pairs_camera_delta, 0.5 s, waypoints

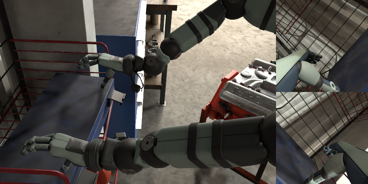R -147 -51 907, -70 50 51, -69 -64 -32, 81, tips 12 -9 104, 18 89 104, 3 90 105, -11 90 102. L -204 148 638, -70 50 50, 69 65 32, 81, tips 13 8 104, 18 -89 104, 3 -90 105, -11 -90 102. Camera 619, 1 -81 -59

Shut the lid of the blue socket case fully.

R: position x=+12 y=-3 z=-5 rotation rx=+0.1 ry=+0.0 rz=-0.1 thumb thumb_x=+1 thumb_y=-4 thumb_z=-1 index index_x=+0 index_y=+0 index_z=+0 ring ring_x=+0 ring_y=+0 ring_z=+0 | L: position x=+13 y=-3 z=-4 rotation rx=-0.1 ry=+0.1 rz=+0.0 thumb thumb_x=+0 thumb_y=+7 thumb_z=-3
